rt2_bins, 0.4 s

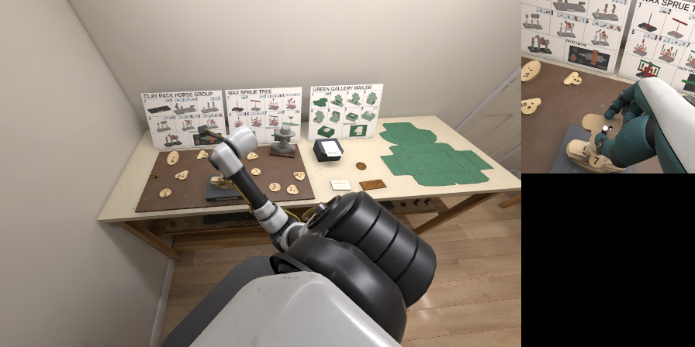R 488 -284 223, 33 32 -89, 70 -71 0, 10, tips 16 33 122, 15 72 125, 6 45 62, -10 43 56, -22 42 51. Base. Head -45 50. Camera 47 -59 694, 45 -45 -77, -71 -71 0

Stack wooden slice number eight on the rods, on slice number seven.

0 128 128 128 128 128 128 238 128 128 128 128 128 128 128 128 129 128 128 128 128 128 128 128 128 128 128 128
